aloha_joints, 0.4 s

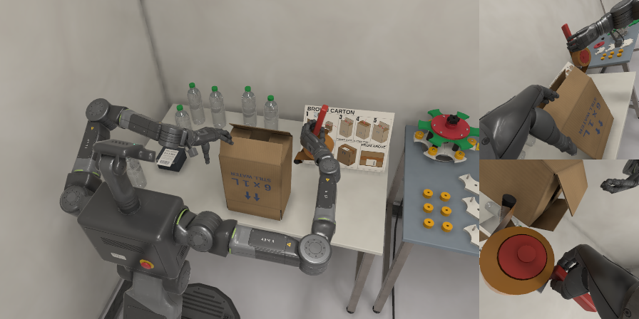R joints 153 93 -148 96 -11 25 10, 535 -478 1244, 99 -15 2, 15 99 1, 16, tips 15 31 125, 20 63 125, 5 61 125, -12 59 122, -28 59 109. L joints 111 12 -83 115 62 -70 77, 365 -144 1213, 20 -22 -96, -76 58 -29, 96, tips 15 11 124, 21 -104 125, 4 -105 125, -13 -106 122, -28 -103 103. Torso joints 358. Base. Camera -546 -588 2228, 64 26 -73, 30 -95 -7
[1.937, 0.209, -1.454, 2.012, 1.081, -1.225, 1.352, 1.00, 0.015, 0.011, 0.124, 0.021, -0.104, 0.125, 0.004, -0.105, 0.125, -0.013, -0.106, 0.122, -0.028, -0.103, 0.103, 2.677, 1.619, -2.579, 1.667, -0.186, 0.431, 0.176, 0.17, 0.015, 0.031, 0.125, 0.020, 0.063, 0.125, 0.005, 0.061, 0.125, -0.012, 0.059, 0.122, -0.028, 0.059, 0.109, 0.358, 0.000, 0.000, 0.000]

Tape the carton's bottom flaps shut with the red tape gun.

[1.829, 0.233, -1.362, 1.679, 1.320, -1.061, 1.092, 1.00, 0.015, 0.011, 0.124, 0.021, -0.104, 0.125, 0.004, -0.105, 0.125, -0.013, -0.105, 0.122, -0.028, -0.103, 0.103, 2.594, 1.576, -2.578, 1.469, 0.096, 0.675, 0.004, 0.01, 0.012, 0.063, 0.111, 0.020, 0.046, 0.119, 0.004, 0.054, 0.122, -0.011, 0.053, 0.120, -0.028, 0.059, 0.109, 0.359, 0.000, 0.000, 0.000]
